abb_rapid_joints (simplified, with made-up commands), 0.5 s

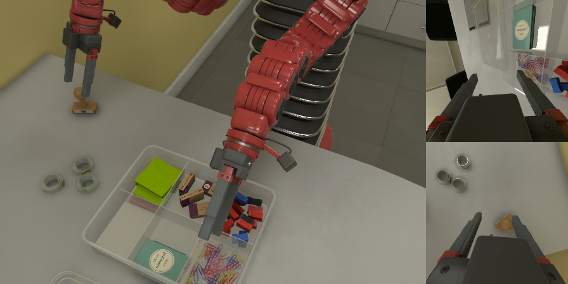R joints 36 8 -31 29 -59 -34 -37, 581 -363 118, 38 -14 -91, -32 -95 1, 62. L joints 0 10 -11 21 -23 -19 -86, 790 91 133, 83 1 -55, -55 -2 -83, 80. Torso joints 678. Camera 1077 226 736, -59 -28 -76, -43 90 1
T_ROB_R: MoveAbsJ [36.0,7.8,-31.4,28.7,-58.9,-34.4,-36.7], v10, fine, tool0;
T_ROB_R: g_MoveTo 62.0;
T_ROB_L: MoveAbsJ [0.4,10.1,-10.8,21.0,-23.3,-19.3,-86.3], v10, fine, tool0;
T_ROB_L: g_MoveTo 79.9;
Set_torso [678.1];

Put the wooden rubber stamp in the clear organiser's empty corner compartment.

T_ROB_R: MoveAbsJ [25.0,3.9,-29.2,35.2,-53.7,-32.7,-40.6], v150, fine, tool0;
T_ROB_L: MoveAbsJ [1.0,9.2,-9.0,22.6,-17.8,-20.4,-89.9], v80, fine, tool0;
Set_torso [679.9];
